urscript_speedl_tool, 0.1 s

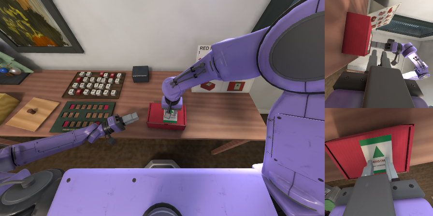R 45 525 293, 0 100 0, 100 0 -8, 34. L -139 501 259, 91 0 42, 0 -100 0, 14. Base. Head 0 58. Camera 1362, 0 85 53, 100 0 0

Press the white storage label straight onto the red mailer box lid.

speedl(in_tool([-0.047, 0.003, 0.050, 0.00, 0.00, 0.00]), a=5) # right
rq_move(162) # right
speedl(in_tool([0.010, 0.001, -0.012, 0.00, 0.00, 0.00]), a=5) # left
rq_move(216) # left
set_base([0.000, 0.000, 0.00])
set_head([0.00, 0.00])
